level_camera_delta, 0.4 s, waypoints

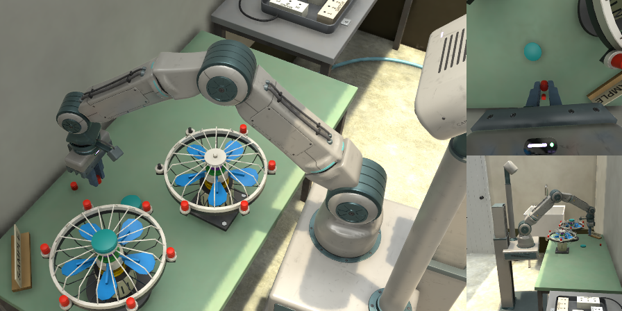R -330 1081 823, -1 100 0, -44 0 -90, 15. Base. Camera 1199, 0 77 64, 100 0 0

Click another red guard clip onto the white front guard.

R607429501500464499485 B500500500
